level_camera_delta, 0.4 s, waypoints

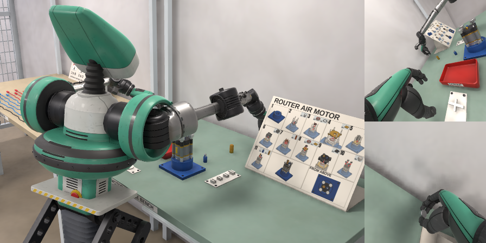R 372 671 1622, 10 98 -18, 85 0 52, 14, tips 15 32 124, 23 61 126, 6 61 125, -10 40 58, -21 40 53. L -131 601 1735, 34 94 -3, -93 34 12, 68, tips 15 -5 125, 24 -88 125, 6 -88 125, -10 -40 66, -22 -39 60. Base. Camera 722, 0 34 94, 100 -1 0

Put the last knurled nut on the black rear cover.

R499455499500500500486t501514496i499492498m500493497r500501499l500501498 L500500500500500500501t500501500i500500500m500500500r500500500l500500500 B500500500
